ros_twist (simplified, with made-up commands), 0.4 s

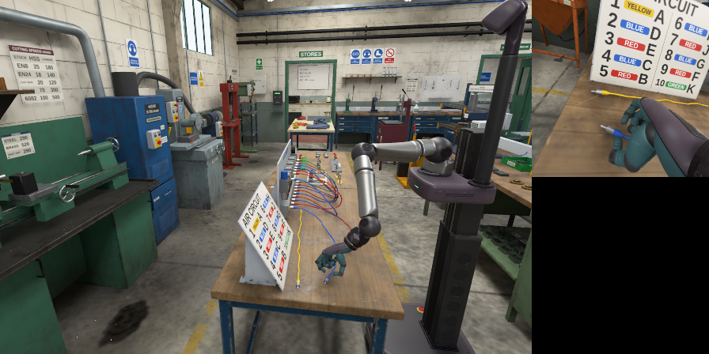R 542 426 25, 12 32 -94, 93 -36 0, 15, tips 17 26 107, 17 68 108, 7 44 74, -10 40 66, -21 39 60. Base. Camera 631 1364 709, 14 -94 -31, -99 -15 -2

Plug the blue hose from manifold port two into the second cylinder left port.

twist: {linear: {x: 0.006, y: 0.003, z: -0.012}, angular: {x: 0.00, y: 0.00, z: -0.02}}
gripper: {position: 0.010}
thumb: {thumb_x: 0.000, thumb_y: 0.015, thumb_z: -0.007}
index: {index_x: 0.000, index_y: -0.012, index_z: -0.004}
middle: {middle_x: 0.000, middle_y: 0.000, middle_z: -0.003}
ring: {ring_x: 0.000, ring_y: 0.000, ring_z: -0.003}
little: {little_x: 0.000, little_y: 0.000, little_z: -0.003}
cmd_vel: {linear: {x: 0.000, y: 0.000}, angular: {z: 0.000}}
